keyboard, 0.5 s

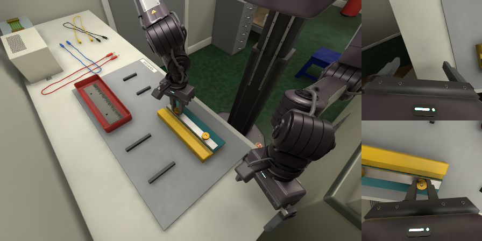R -16 500 426, 0 100 0, -83 0 56, 23. L 168 444 99, -12 96 -25, -28 21 94, 110. Base. Camera 554, -1 80 60, 100 1 0

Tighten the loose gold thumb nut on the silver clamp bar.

R> r1 z13
